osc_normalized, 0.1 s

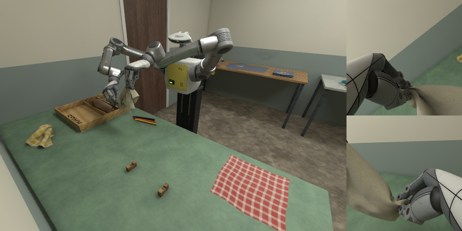R 716 -12 1006, 7 65 -75, 98 9 17, 0, tips 19 52 131, 31 60 137, 6 50 132, -11 52 132. L 723 141 1142, 34 -2 -94, -94 6 -34, 0, tips 18 -49 133, 28 -57 137, 6 -46 133, -11 -52 132. Base. Camera 1196 766 1410, -70 -52 -50, -61 79 3

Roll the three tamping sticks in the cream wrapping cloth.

[0.000, 0.000, 0.000, 0.000, 0.000, 0.000, 1.00, -0.006, -0.054, 0.028, 0.011, 0.038, 0.013, 0.001, 0.033, 0.011, 0.000, 0.020, 0.000, 0.000, 0.000, 0.000, 0.000, 0.000, 0.000, 1.00, 0.000, 0.000, 0.000, 0.000, 0.000, 0.000, 0.000, 0.000, 0.000, 0.000, 0.000, 0.000, 0.000, 0.000, 0.000]
